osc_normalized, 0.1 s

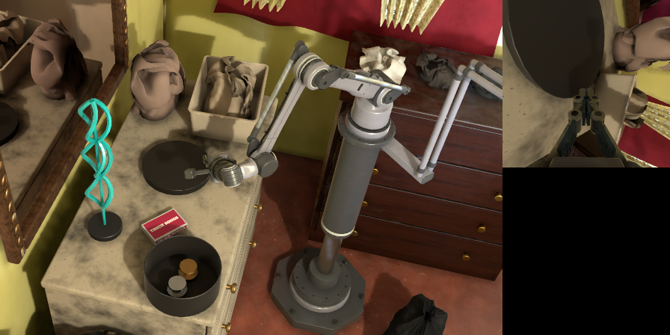R 427 -197 59, -23 -79 -57, -18 -54 82, 0. Camera 1225 914 1466, -46 -52 -72, -81 58 9

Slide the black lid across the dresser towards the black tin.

[0.012, -0.012, 0.000, -0.001, 0.000, 0.021, 1.00]
